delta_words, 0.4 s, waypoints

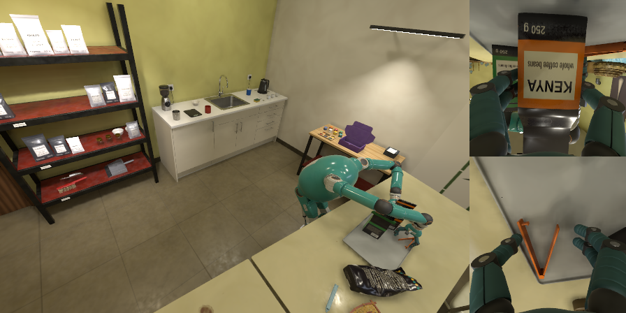R 1285 1192 777, 0 100 -1, -41 1 91, 82, tips 0 -50 146, 12 49 147, -12 49 147. L 1270 1136 922, -45 35 -82, 88 0 -48, 78, tips 0 50 145, 12 -45 147, -12 -45 146. Base. Camera 1227, 5 59 81, 100 -8 0

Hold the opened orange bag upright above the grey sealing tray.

R down 4 tipaway 0 open 1t500500500i500500500m500500500 L down 3 tipaway 0 close 15t500487500i500509500m500510500 B500500500
